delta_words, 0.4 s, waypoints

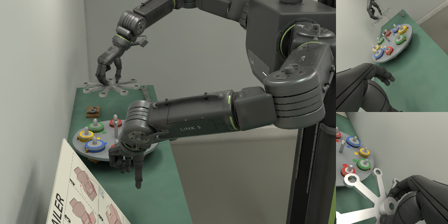R -186 483 1387, 0 100 0, -81 0 -59, 27, tips 13 19 104, 20 58 105, 5 59 105, -8 35 47, -18 35 43. L -81 542 891, 0 100 0, 46 -1 -89, 62, tips 13 -2 105, 20 -77 106, 5 -77 105, -9 -34 55, -18 -33 50. Base. Camera 1419, 0 39 92, 100 -1 0

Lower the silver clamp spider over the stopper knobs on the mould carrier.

R right 29 near 162 ccw 12 close 15t501514497i499492498m500493498r500500500l500500500 L near 1 tipaway 0 open 1t500500500i500500500m500500500r500500499l500500499 B500500500
